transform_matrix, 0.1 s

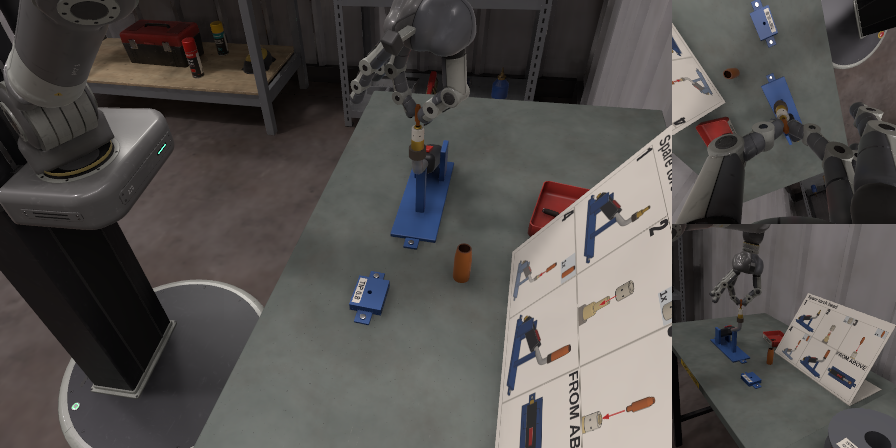R 667 25 246, -10 6 -99, -85 51 12, 2, tips 0 -12 175, 30 95 176, 0 14 178, -30 107 171. Camera 708 -630 629, -21 71 -68, 98 19 -9
matrix: -0.514 -0.852 -0.101 0.667 -0.858 0.511 0.059 0.025 0.001 0.117 -0.993 0.246; gripper: 0.002; thumb: 0.000 -0.012 0.175; index: 0.030 0.095 0.176; middle: 0.000 0.014 0.178; ring: -0.030 0.107 0.171

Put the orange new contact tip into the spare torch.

matrix: -0.514 -0.852 -0.101 0.667 -0.858 0.511 0.059 0.024 0.001 0.117 -0.993 0.242; gripper: 0.000; thumb: 0.000 0.021 0.154; index: 0.030 0.095 0.177; middle: 0.000 -0.038 0.140; ring: -0.030 0.108 0.171
